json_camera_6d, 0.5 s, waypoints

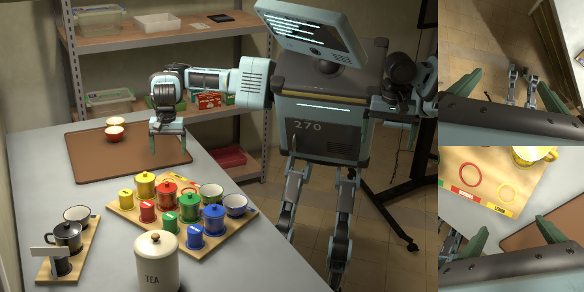R -175 18 1647, 1 89 46, -100 0 1, 94. L 459 -13 1306, 0 89 46, -94 -15 29, 110. Base. Camera 1654, 0 -89 -46
{"right": {"position": [-0.175, 0.018, 1.647], "rotation": [-0.010, 0.460, -0.888, -1.000, 0.001, 0.012], "gripper": 0.094}, "left": {"position": [0.459, -0.013, 1.306], "rotation": [-0.327, 0.440, -0.836, -0.945, -0.150, 0.291], "gripper": 0.110}, "base": [0.000, 0.000, 0.000]}

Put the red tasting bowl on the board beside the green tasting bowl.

{"right": {"position": [-0.302, -0.040, 1.782], "rotation": [-0.010, 0.466, -0.885, -1.000, -0.006, 0.008], "gripper": 0.094}, "left": {"position": [0.459, -0.013, 1.306], "rotation": [-0.327, 0.440, -0.836, -0.945, -0.149, 0.291], "gripper": 0.110}, "base": [0.000, 0.000, 0.000]}
